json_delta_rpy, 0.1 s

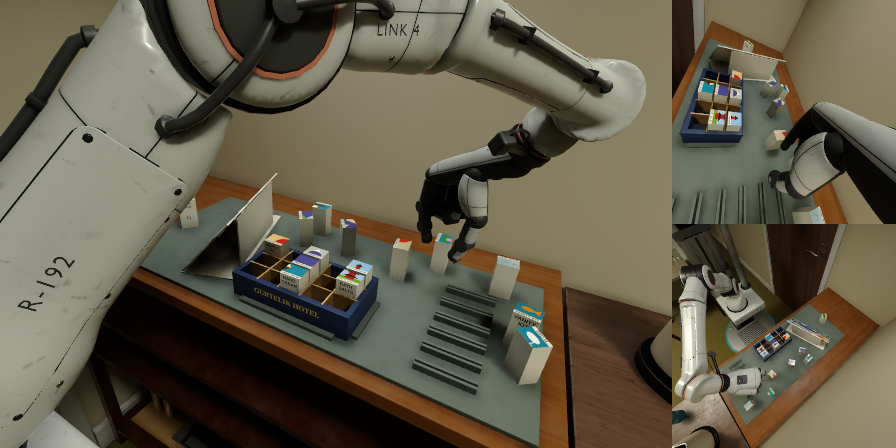R 648 -193 130, -6 4 -100, 53 85 0, 26, tips 21 34 177, 21 100 178, 9 62 105, -14 57 94, -31 55 85. Base. Camera 80 -277 436, 79 40 -46, 47 -88 5

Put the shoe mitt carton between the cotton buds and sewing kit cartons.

{"arm": {"position": {"x": 15.3, "y": -21.1, "z": 0.2}, "rotation": {"roll": 0.6, "pitch": 0.3, "yaw": -6.3}}}
